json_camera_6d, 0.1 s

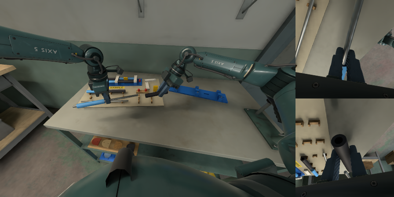R 64 -29 509, -50 72 49, 27 66 -70, 20. L -191 7 473, 0 73 68, 27 66 -70, 9. Base. Head -12 44. Camera 1273, 0 -72 -69
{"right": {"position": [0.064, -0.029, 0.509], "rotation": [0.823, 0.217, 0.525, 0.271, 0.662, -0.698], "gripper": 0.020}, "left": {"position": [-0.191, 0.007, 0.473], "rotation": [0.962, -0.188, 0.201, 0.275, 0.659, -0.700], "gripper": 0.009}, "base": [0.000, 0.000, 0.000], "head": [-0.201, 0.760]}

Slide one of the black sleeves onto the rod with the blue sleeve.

{"right": {"position": [0.056, -0.031, 0.505], "rotation": [0.822, 0.223, 0.524, 0.271, 0.656, -0.704], "gripper": 0.000}, "left": {"position": [-0.191, 0.007, 0.473], "rotation": [0.959, -0.193, 0.207, 0.283, 0.657, -0.698], "gripper": 0.000}, "base": [0.000, 0.000, 0.000], "head": [-0.201, 0.760]}
